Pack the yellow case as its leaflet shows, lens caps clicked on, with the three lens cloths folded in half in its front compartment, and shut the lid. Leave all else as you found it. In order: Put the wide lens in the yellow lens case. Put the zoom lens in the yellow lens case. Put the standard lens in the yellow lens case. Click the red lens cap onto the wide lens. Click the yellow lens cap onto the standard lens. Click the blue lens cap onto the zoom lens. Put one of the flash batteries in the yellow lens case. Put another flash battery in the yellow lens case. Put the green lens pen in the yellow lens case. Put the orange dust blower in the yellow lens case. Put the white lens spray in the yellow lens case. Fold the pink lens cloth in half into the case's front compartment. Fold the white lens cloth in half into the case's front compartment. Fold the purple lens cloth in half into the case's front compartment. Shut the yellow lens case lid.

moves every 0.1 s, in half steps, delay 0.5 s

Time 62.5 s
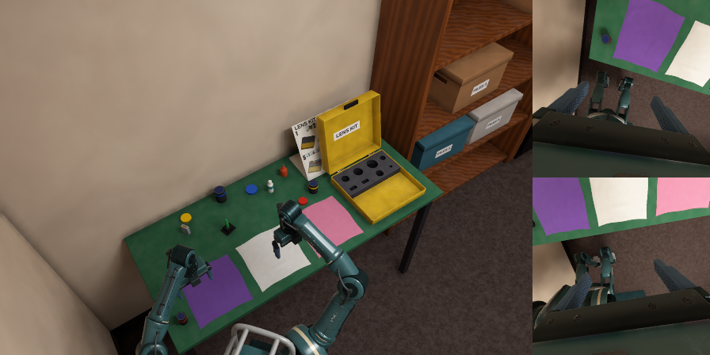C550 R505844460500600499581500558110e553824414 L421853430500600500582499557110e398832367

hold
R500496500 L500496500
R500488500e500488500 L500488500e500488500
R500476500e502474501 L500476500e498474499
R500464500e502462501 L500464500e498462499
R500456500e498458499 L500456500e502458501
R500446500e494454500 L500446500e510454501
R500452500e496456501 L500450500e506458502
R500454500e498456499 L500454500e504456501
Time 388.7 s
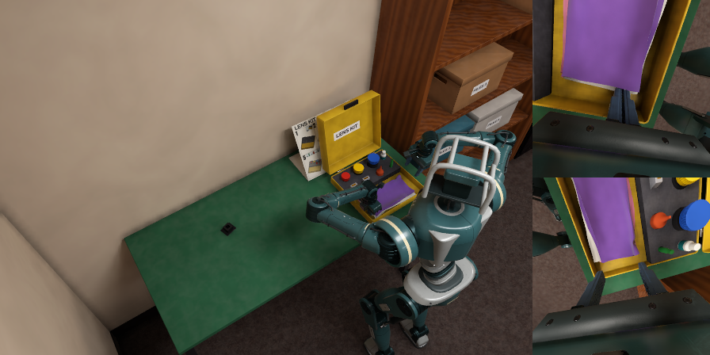C550 R648903594484598507448485584060e732851584 L600932557517598511552500415002e532856510

L487462494504500495500
L485458495505500491524
L484458497505500491500
L485462495504500493516
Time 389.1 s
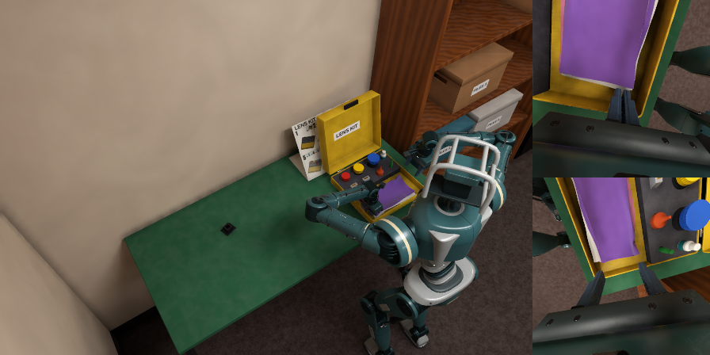C550 R648903594484598507448485584060e732851584 L601930554517598511552500414007e531854509

L488472498502500494500
L494484500
L496494501
L498498499
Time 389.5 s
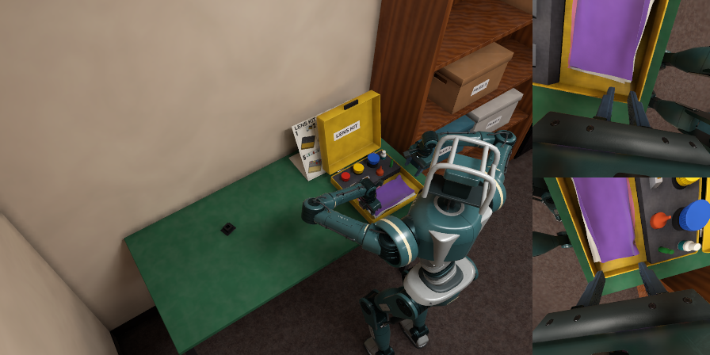C550 R648903594484598507448485584060e732851584 L598922553521597513552500415029e526850503

hold
hold
hold
R500490500e503488499 L500490500e499488502
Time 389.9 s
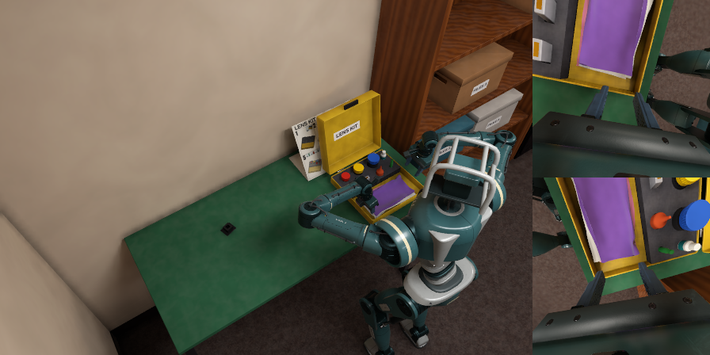C550 R648903594484598507448485584060e732851584 L596915552525596515552500415045e523847498

R500474500e503472499 L500474500e499470502
R500458500e500458500 L500460500e500456500
R500450500e500452500 L500452500e500452500
R500448500e500452500 L500448500e500450500
R500452500e500454500 L500452500e500452500
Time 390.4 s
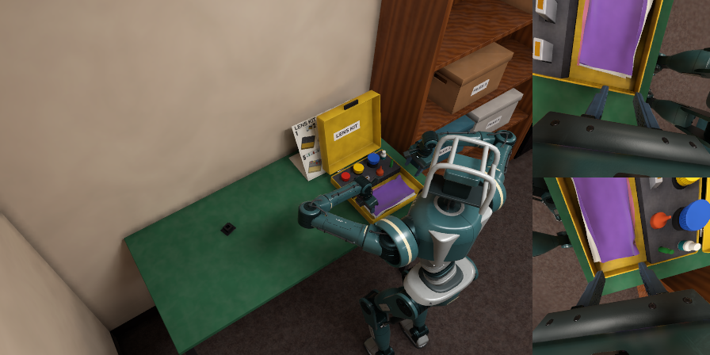C550 R648903594484598507448485584060e732851584 L595915552525596515552500415045e523847498

R500462500e501456498 L500462500e500458500
R500480500e503472499 L500478500e497476501
Le500494500
hold
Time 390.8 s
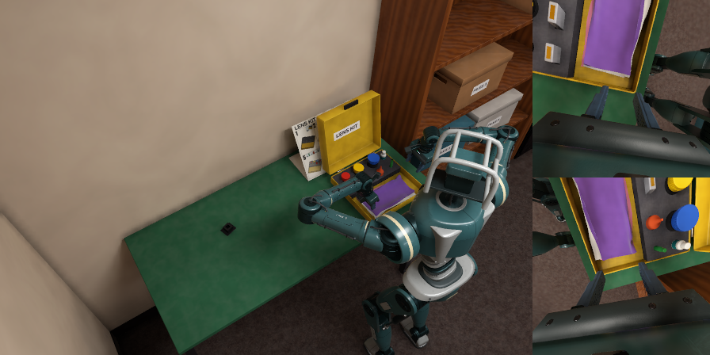C550 R648894594484598507448485584060e732843584 L595907552525596515552500415045e523839498

hold
hold
hold
R495496503502500501500 L499500497
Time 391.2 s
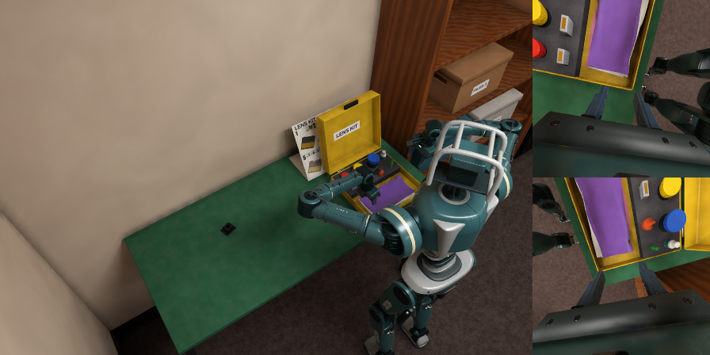C550 R648886594484598507448485584060e732834584 L595898552525596515552500415045e523830498

R487490506504500501500 L495500496503500499503
R472478516506500502500 L490502492
R456466525509500503503 L484502486501500498504
R442454534513500504500 L479502480501500496500
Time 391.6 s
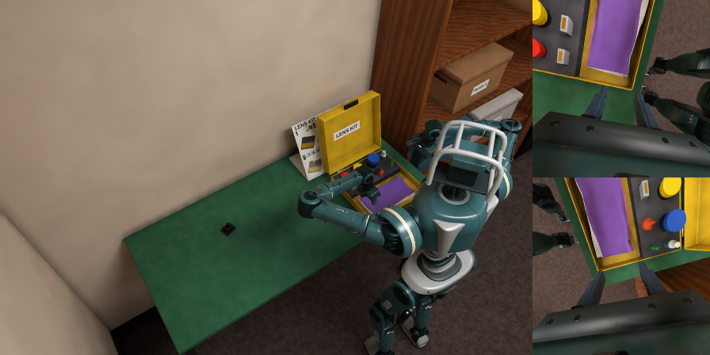C550 R648886594484598507448485584060e732834585 L595898552525596515552500415045e523831498

R432446539515502505500 L475502479502500494503
R427442543515502505500 L472502478502500494500
R427442543517502506500 L472504476503500497504
R429444542517502506500 L472504476503500497500
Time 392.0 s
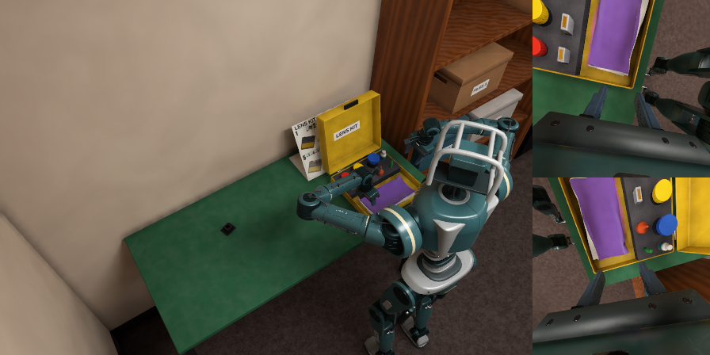C550 R644883597483598511449482584060e730834586 L594899551526595516552500415051e522831496

R429442542517500506503 L473502479502500494503
R427440543517500506500e433468511 L472502478502500494500
R425442542517502506500e434468508 L472502478503500497503
R427444543516502508500e434468503 L472502476503500497500
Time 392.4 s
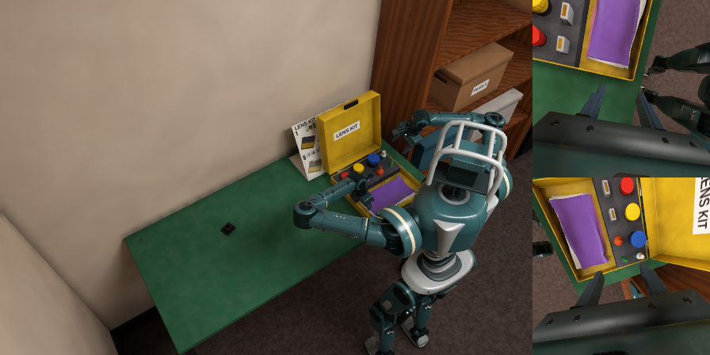C550 R629871605479595522450471582063e717831592 L588899546529594518552500415057e519832487

R429446544516502508500e435472499 L472502476501500496504
R435450544515500505500 L473502479502500494500
R439458543511500504503 L473502479504500495503
R447472546 L472502476503500497500
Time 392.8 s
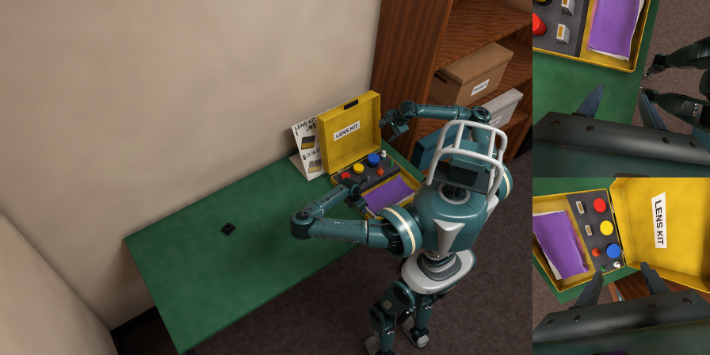C550 R613858615476591533452459578066e702826596 L582900542532593520552500415064e516832477

R453484546504500501500 L472502478501500496503e500492456
R457490547 L472502478502500494500
R461492548 L472502478504500495504
R461494546 L472504476
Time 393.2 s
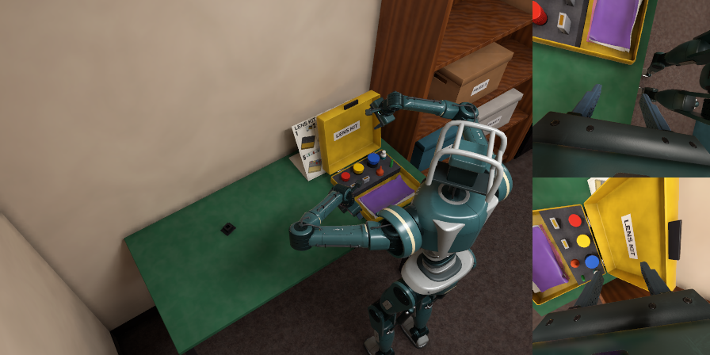C550 R598847624473586543454449573066e688820596 L576900537535591522552500415071e515833466

R462494544 L473502479501500496500
R466496539 L477502482501500496500
R472496533 L482502485501500496500
R482496522 L487502489
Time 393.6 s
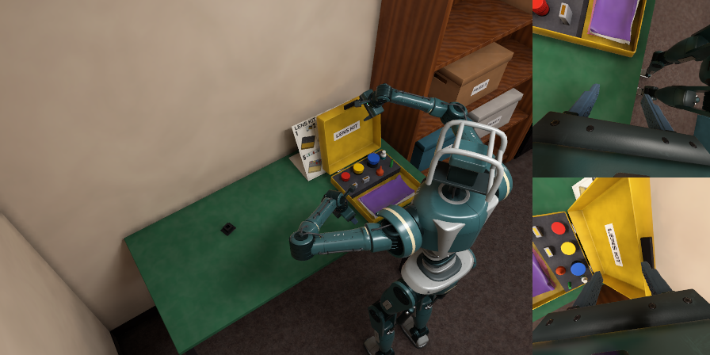C550 R588844634473585545455447572069e675817594 L569901532538589524552500415077e515832455

R490498511 L493500496501500498503
R496500505
L500500500
hold
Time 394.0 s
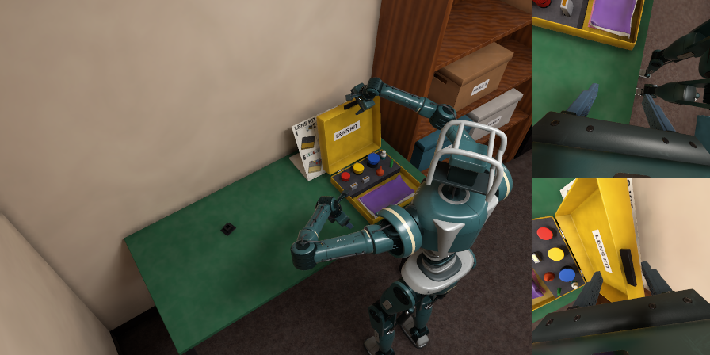C550 R580843643473585545455447572069e663816590 L564901527540588525552500415078e516832446

hold
hold
hold
L504500506499500502500
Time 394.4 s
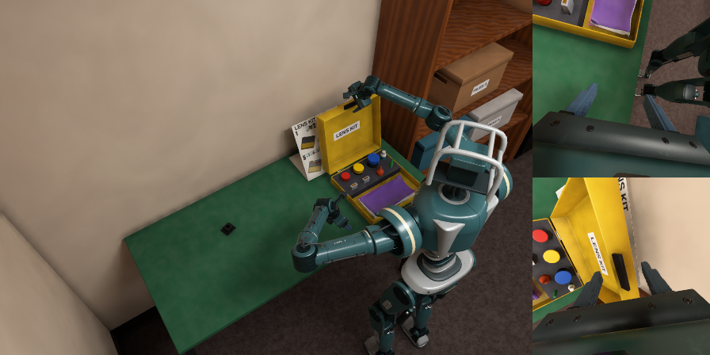C550 R578842646472585545455447572069e658815588 L562901527541588525552500415081e516832444

L515502513501500503489
L534504530503500503500
L552506547503500505483
L565506559502500507500e491506598
L571508566502500507487e498506613
L572508568502500507500e507506618
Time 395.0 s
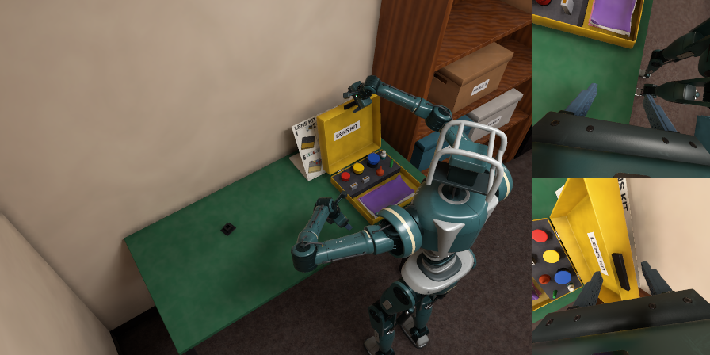C550 R578842646472585545455447572069e659815588 L563901527541588525552500415080e516832445

L573508566502498507488
L573506566504498508500
L572506568504500508488
L573506566502500507500
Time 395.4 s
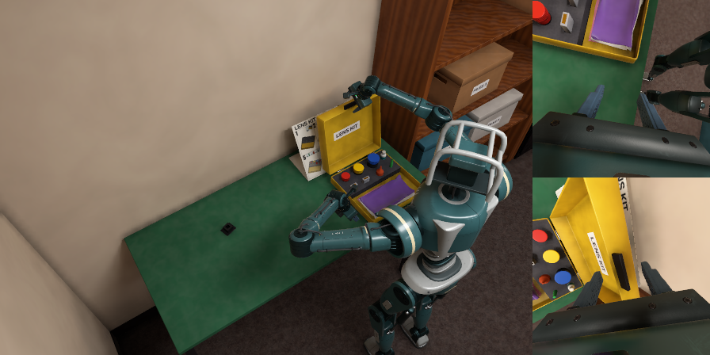C550 R579842646472585545455447572069e659815588 L575903538537589527552504415055e515833459

L573508566502500507487
L573508566504500508500e561508596
L572506568504500506489e564506587
L571506566504498506500e567508577
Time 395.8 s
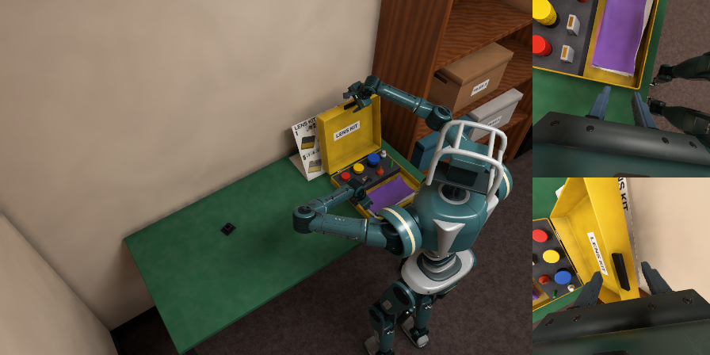C550 R578842646472585545455447572069e659815588 L592904552533590528552508415034e518836485

L570508563503498505500e572510570
L565514559503500505500
L558520553
L552524547501500503500
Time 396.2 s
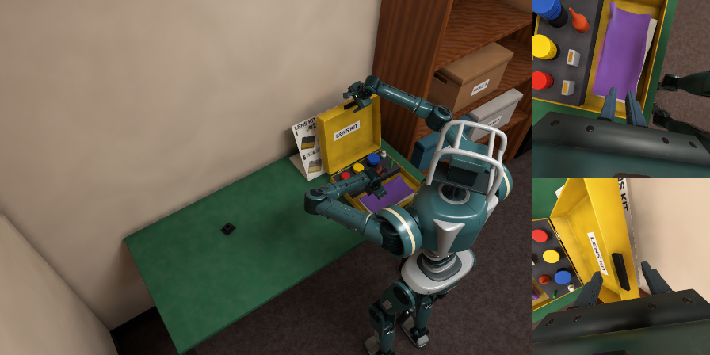C550 R579842646472585545455447572069e658815588 L608906567528591529551512415013e530839507

L545528542
L542530539500500500504
L544530540501500498504
L544528540502500501503
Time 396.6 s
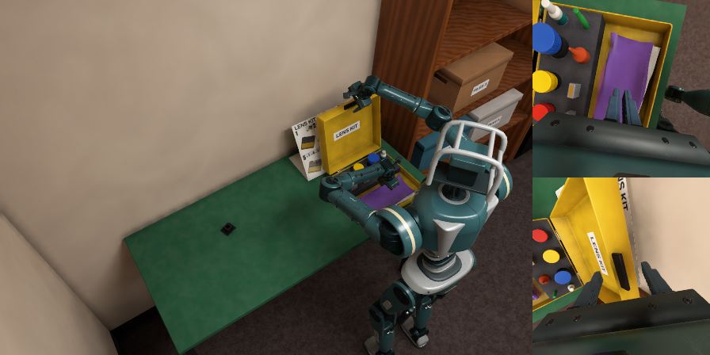C550 R579842646472585545455447572069e658815588 L623909580525592531551515415006e545841523

L540530539502500501497e561514520
L534528532
L524526529
L516526522
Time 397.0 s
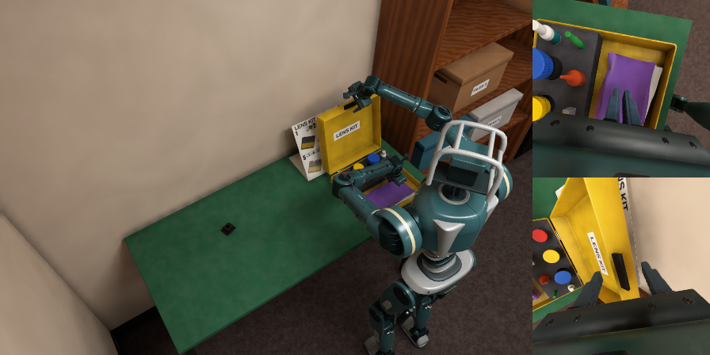C550 R579842646472585545455447572069e658815588 L634915589524592531551515415010e559846530

L511526518
L505522516
L503520516
L501516517
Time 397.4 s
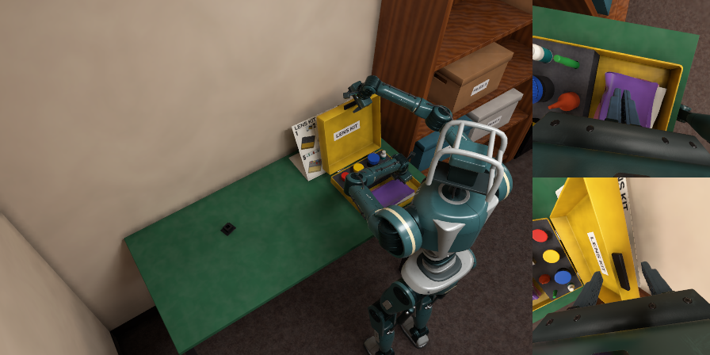C550 R579842646472585545455447572069e658815588 L642921597524592531551515416004e571850534

L497512516
L493508515
L493504515
L493504515
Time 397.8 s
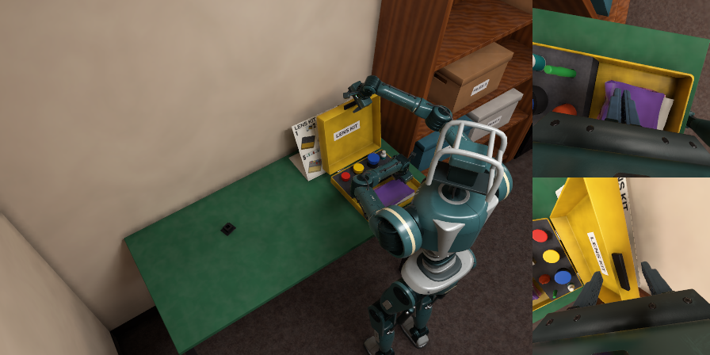C550 R579842646472585545455447572069e658815588 L644926601524592531552515416004e578853534

L492504512
L492504510
L494504511
L495502509
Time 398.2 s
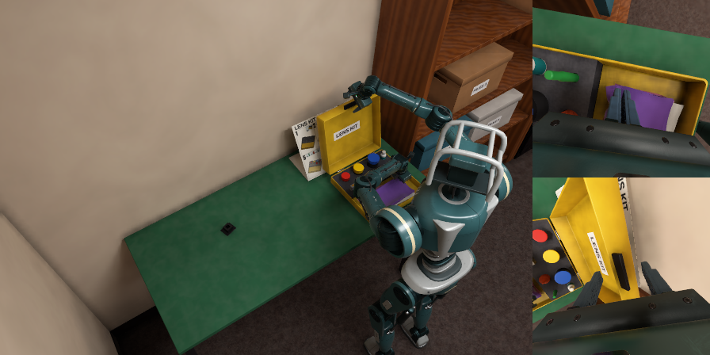C550 R579842646472585545455447572069e659815588 L643929604524592531552515416004e581855534

L496498505
L496490501
L495482496
L494478492
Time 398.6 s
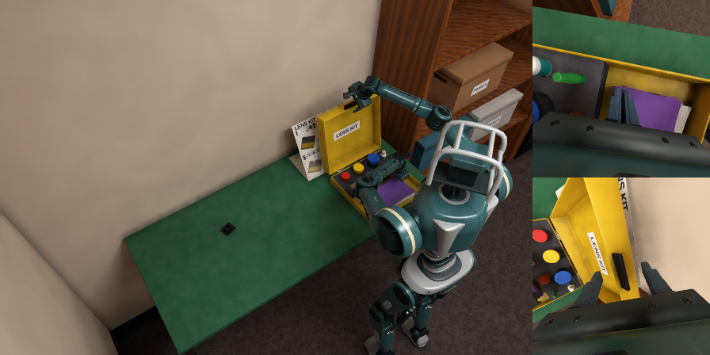C550 R578842646472585545455447572069e659815588 L642930607524592531552516416004e583856534

L492474487500500500506
L487468477e456474500
L480462464498500499511
L477460456
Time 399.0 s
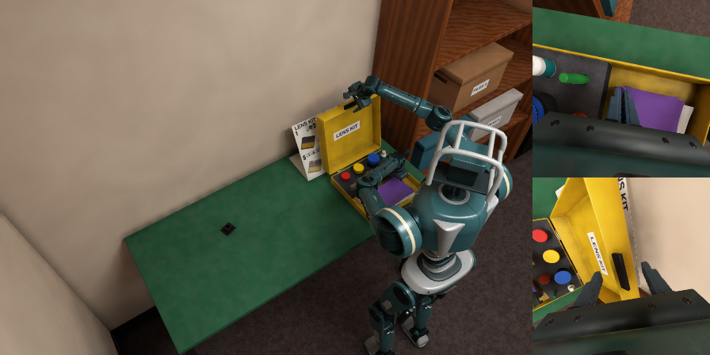C550 R579842646472585545455447572069e659815588 L641929608524592532552516416004e583856534

L473458453500500500507
L470458450
L467460447498500499511
L460464442
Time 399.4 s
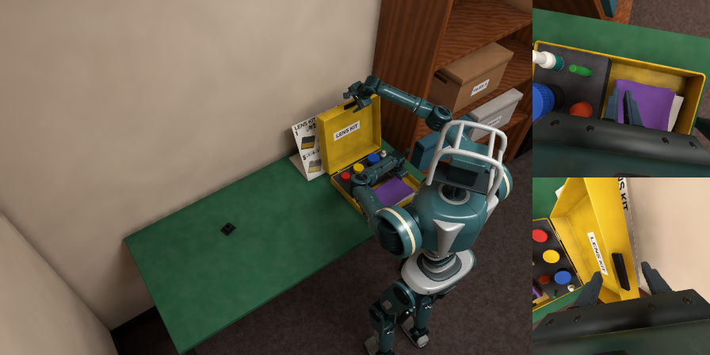C550 R579842646472585545455447572069e659815588 L638922604524592532551516416014e576852534

L453468438500500500514e433474467
L446474434e429472460
L442476432498500499515
L441480430
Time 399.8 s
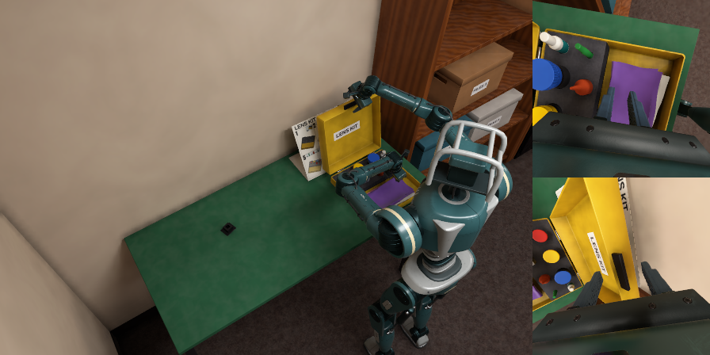C550 R579842646472585545455447572069e659815588 L632913593524592532551516416028e562846531

L439482431498502499508
L434488432497502497500
L430492432497500495503
L425496433496500492500e439486410
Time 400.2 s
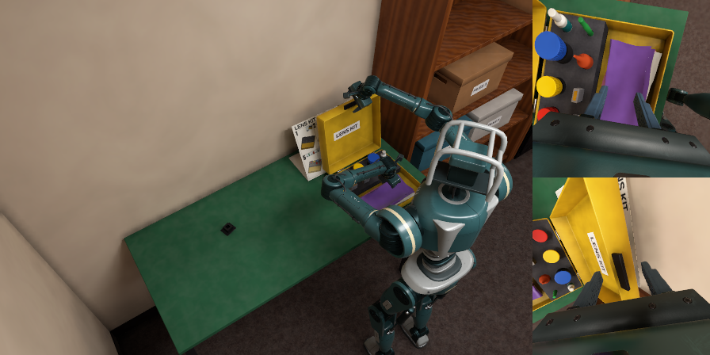C550 R579842646472585545455447572069e659815588 L621906580524592532552516416051e547840524

L425498433496500492504
L425498433496500492500
L425500433494502492503
L425500433494502492500
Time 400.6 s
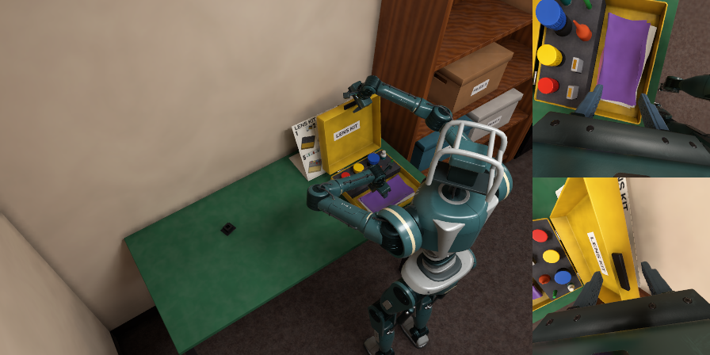C550 R579842646472585545455447572069e659815588 L609903567525592531551514415063e532837511

L425500433497500491503
L427500436497500491500
R500500500 L427498436496502492504
L434498440496502492500
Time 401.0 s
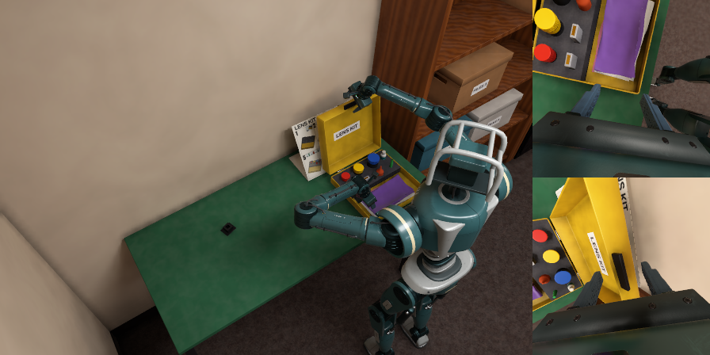C550 R579842646472585545455447572069e659815588 L591902551531590529552510415073e520835489

L442498447496500492500
L459500465
L477500482
L492500493
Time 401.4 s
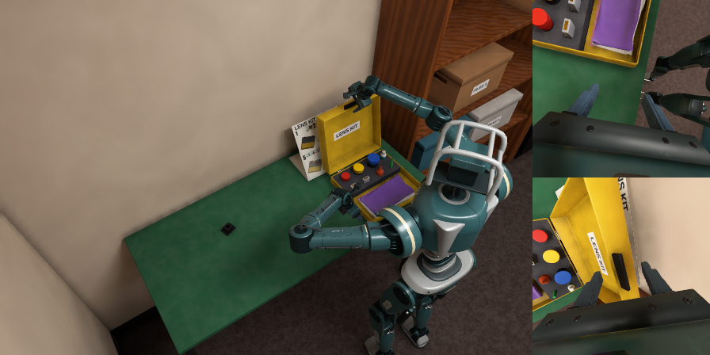C550 R579842646472585545455447572069e659815588 L576902538536589527552505415076e514834463

hold
hold
R497506503
R495516509
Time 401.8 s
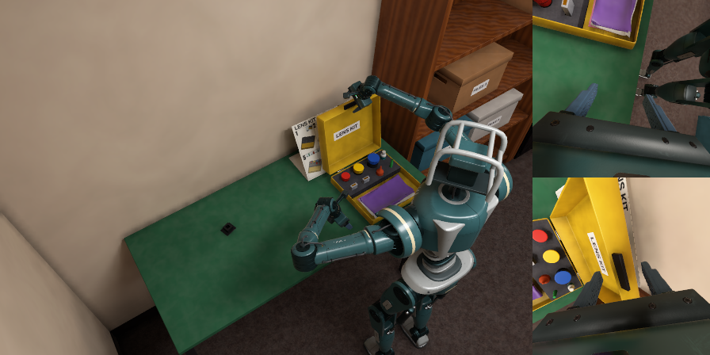C550 R578842646472585545455447572069e658815588 L563901527540588525552501415080e516832445

R491530514
R487538519 L500500500501500498500
R484544522
R486544523499502502497 L498500499500500500500
R489540520
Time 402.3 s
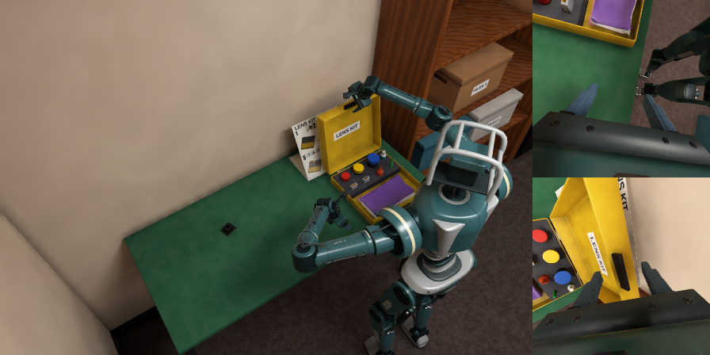C550 R578843646472585545455447572069e658815588 L562901526540588525552501415080e517832444

R494534513500500500494
R502518494
R513504475
R523498463495500496497
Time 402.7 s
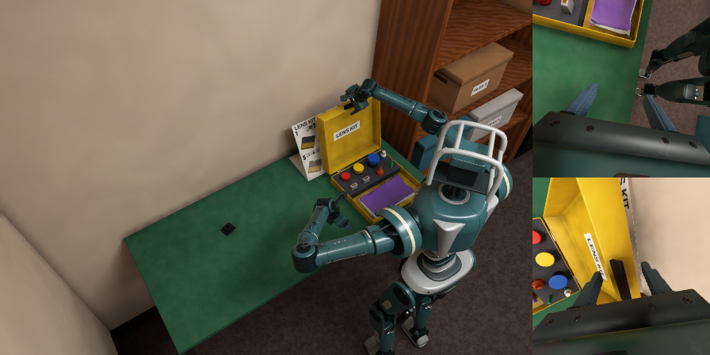C550 R576851650472585545455447572069e653819586 L562901526541588525552501415080e517832444

R527494456493500496500e549492523
R528492453491500495500
R531492451491500495500
R531492451
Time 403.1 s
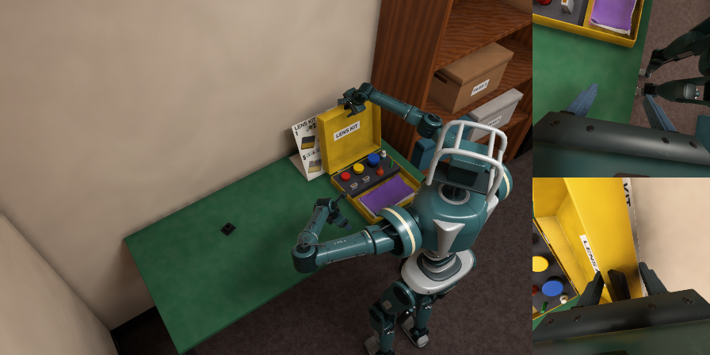C550 R574856652472584546456446572061e651822585 L562901526541588525552501415080e517832444

R531492451494500498500
R530494453494500498503
R530496453495500496500
R528498453
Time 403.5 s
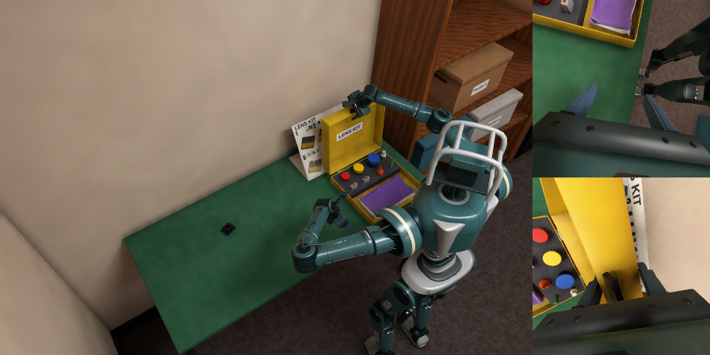C550 R579854645473586544455449573059e662821590 L562901526541588525552500415080e517832444

R528500454
R528502454
R528504454
R528508454e534502505
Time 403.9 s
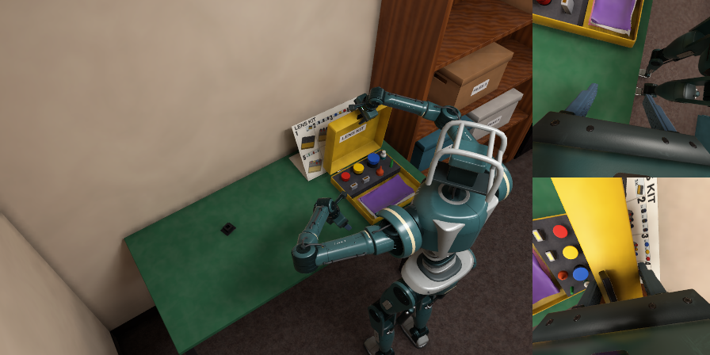C550 R586852633475588540454453575061e671821593 L562901526541588525552501415080e517832444

R527510456500500500503e530498504
R527510456502500501500
R527512456502500501505
R527514456
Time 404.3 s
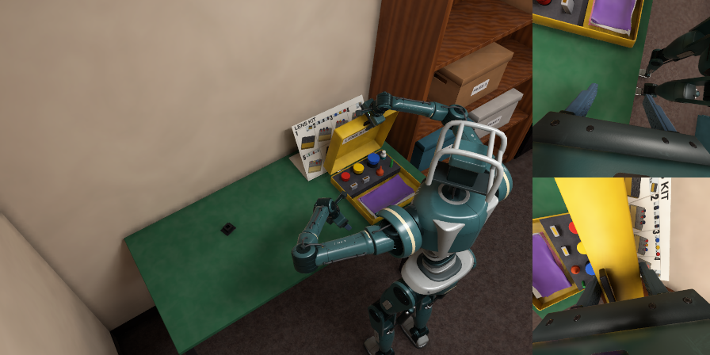C550 R592852623476589539454454576061e678821595 L562901526541588525552501415080e517832444

R527516458501500503504
R525518458
R525522458502500501505
R524524460
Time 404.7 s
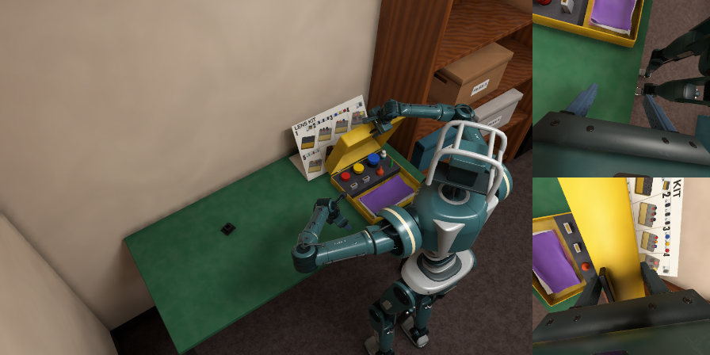C550 R598854613475588540454453575064e685822596 L562901526541588525552500415080e517832444

R525526462502500501505
R523528463
R523530463504500501505
R523530463503500503500
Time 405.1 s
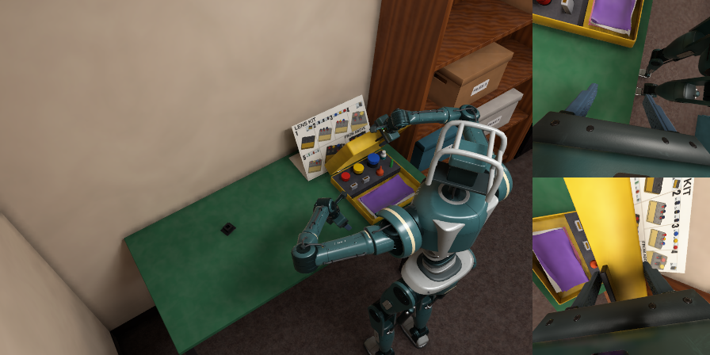C550 R604857604474587542455451574071e691824596 L562901526541588525552501415080e517832444

R523532463503500503505
R521534467
R519536468502500501505
R519536468504500501500e501512498
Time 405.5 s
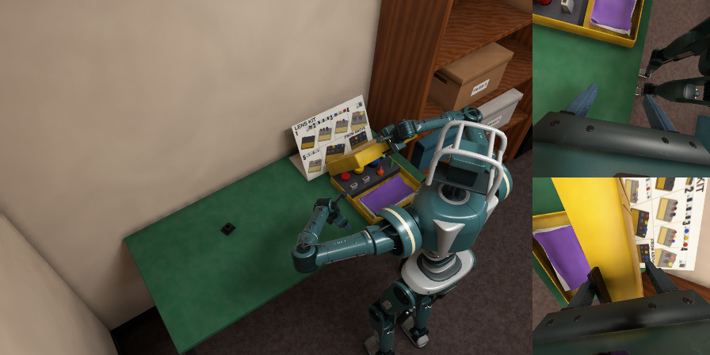C550 R609863595473586543455450574081e694827596 L562901526541588525552501415080e517832444

R519538468504500501504
R518540470503500503500 L500502500
R518542472503500503503
R515542473504500501500
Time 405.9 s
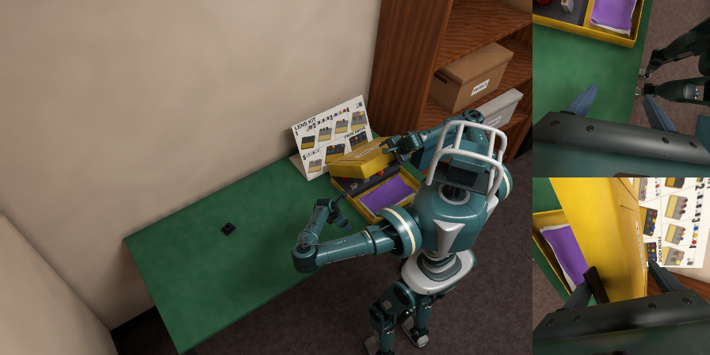C550 R614870587472585545456447572091e697831596 L562901526541588525552501415080e517832444

R515544475504500501500
R514544477503500503500
R513542479504500501503
R509532484502500501500
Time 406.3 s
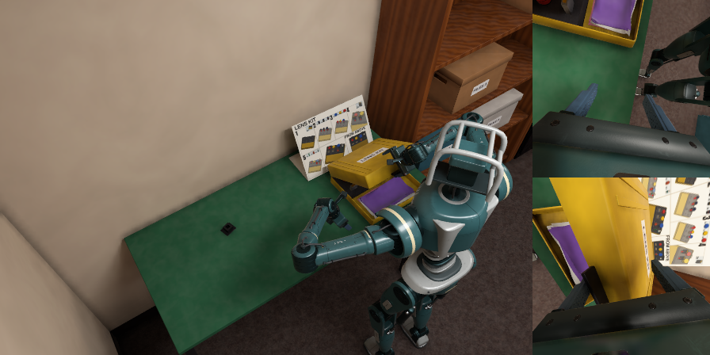C550 R618878581470583548457444571101e697835596 L562901526541588525552501415080e517832444

R506520489502500501500
R504508495
hold
hold
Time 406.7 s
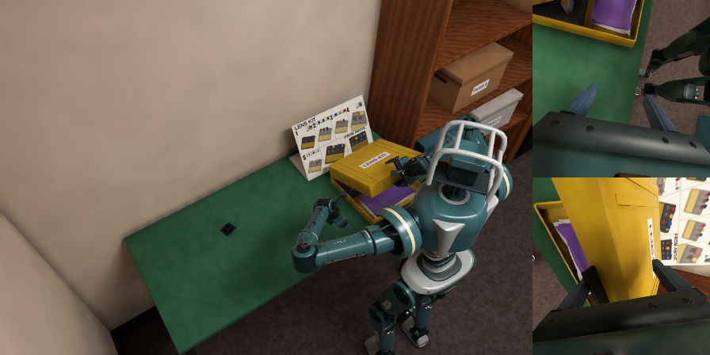C550 R622888575469581550458441569104e697841595 L562901526541588525552501415080e517832444

R500506500
R503514497501500503500
R504526493503500503500
R508534490506500502500
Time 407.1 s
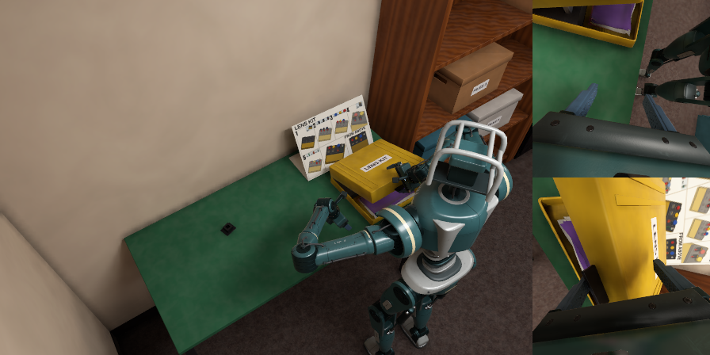C550 R623893573468579552458439568107e697845594 L562901526541588525552501415080e517832444

R508538488508500503500e493522496
R508538488507500504500
R506536489505500504500
R505532491505500504500
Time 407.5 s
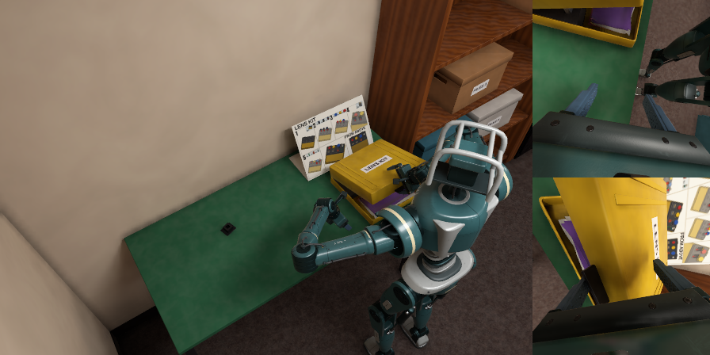C550 R624895572467579552459438567107e697846594 L562901526541588525552501415080e517832444

R505530491505500504500
R504530493505500504500
R504528493506500502500
R504526495506500502500
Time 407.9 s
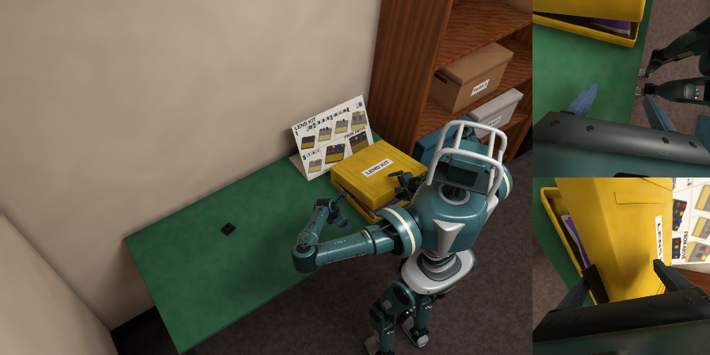C550 R625903569465575556461434564107e696851593 L562901526541588525552501415080e517832444

R503522497503500503500
R503520497503500503500
R503518497
R501516496502500501500
